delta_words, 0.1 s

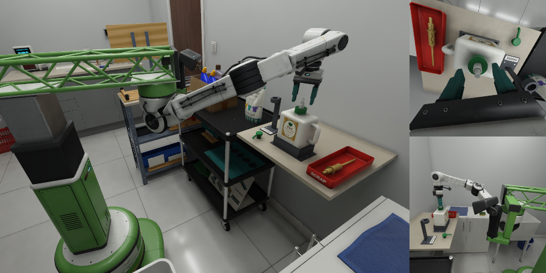R 396 313 813, 0 100 0, -81 0 59, 58. Base. Camera 553, -1 51 86, 100 3 0

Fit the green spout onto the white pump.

R left 13 up 30 away 11 ccw 21 tipright 4
